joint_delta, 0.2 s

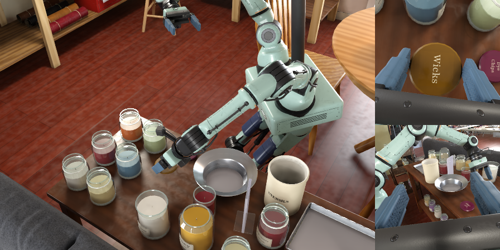R joints 20 15 18 97 57 92 57, 319 -67 350, -21 97 -7, 97 22 8, 94. L joints 42 33 23 72 11 54 93, 476 371 103, 38 -44 -81, -76 -65 0, 78. Torso joints 273. Camera 546 1302 1090, -12 -74 -66, -98 18 -3

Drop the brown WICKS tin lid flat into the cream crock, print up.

L498496500496501507503490
